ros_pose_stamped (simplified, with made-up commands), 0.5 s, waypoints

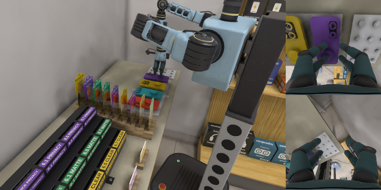R 510 -339 187, 0 0 -100, -27 -96 0, 59, tips 18 -38 131, 19 38 131, -19 38 131, -19 -37 131. L 382 -139 61, 0 0 -100, 29 -96 0, 27, tips 19 22 131, 19 -22 131, -19 -21 130, -19 22 131. Base. Camera -91 840 568, 43 -73 -53, -84 -54 7
right_pose: {position: {x: 0.5096, y: -0.3389, z: 0.1869}, orientation: {x: 0.990, y: -0.138, z: 0.001, w: 0.001}}
right_gripper: {position: 0.0594}
right_thumb: {thumb_x: 0.0184, thumb_y: -0.0378, thumb_z: 0.1311}
right_index: {index_x: 0.0186, index_y: 0.0378, index_z: 0.1310}
right_middle: {middle_x: -0.0186, middle_y: 0.0379, middle_z: 0.1312}
right_ring: {ring_x: -0.0186, ring_y: -0.0373, ring_z: 0.1315}
left_pose: {position: {x: 0.3816, y: -0.1391, z: 0.0613}, orientation: {x: -0.989, y: -0.148, z: 0.001, w: 0.001}}
left_gripper: {position: 0.0274}
left_thumb: {thumb_x: 0.0187, thumb_y: 0.0217, thumb_z: 0.1312}
left_index: {index_x: 0.0186, index_y: -0.0219, index_z: 0.1314}
left_middle: {middle_x: -0.0186, middle_y: -0.0213, middle_z: 0.1299}
left_ring: {ring_x: -0.0186, ring_y: 0.0219, ring_z: 0.1309}
base: {forward: 0.0000, left: 0.0000, turn_left: 0.000}

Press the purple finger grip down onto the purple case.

right_pose: {position: {x: 0.5107, y: -0.3396, z: 0.1859}, orientation: {x: 0.990, y: -0.138, z: 0.000, w: 0.001}}
right_gripper: {position: 0.0599}
right_thumb: {thumb_x: 0.0184, thumb_y: -0.0380, thumb_z: 0.1311}
right_index: {index_x: 0.0186, index_y: 0.0376, index_z: 0.1310}
right_middle: {middle_x: -0.0186, middle_y: 0.0383, middle_z: 0.1312}
right_ring: {ring_x: -0.0186, ring_y: -0.0376, ring_z: 0.1315}
left_pose: {position: {x: 0.3822, y: -0.1396, z: 0.0601}, orientation: {x: -0.989, y: -0.149, z: 0.000, w: -0.001}}
left_gripper: {position: 0.0273}
left_thumb: {thumb_x: 0.0187, thumb_y: 0.0220, thumb_z: 0.1313}
left_index: {index_x: 0.0186, index_y: -0.0218, index_z: 0.1315}
left_middle: {middle_x: -0.0186, middle_y: -0.0221, middle_z: 0.1321}
left_ring: {ring_x: -0.0186, ring_y: 0.0218, ring_z: 0.1309}
base: {forward: -0.0001, left: 0.0000, turn_left: 0.000}
